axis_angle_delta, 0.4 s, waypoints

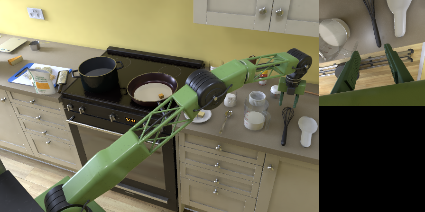R 1078 -352 1102, 0 0 -100, 39 -92 0, 51. Base. Camera -164 -815 2099, 53 58 -62, 70 -71 -7

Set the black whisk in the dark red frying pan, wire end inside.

position: 0.4 -0.4 -2.5; gripper: 4.8
base: 0.0 0.0 0.0
